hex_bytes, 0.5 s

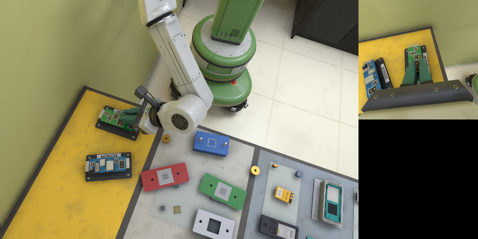R -84 677 290, -72 65 23, 30 0 95, 13. Base. Camera 1591, 10 92 39, 99 -11 0

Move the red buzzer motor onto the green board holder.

7C88048307FC7FE809FF6800800800
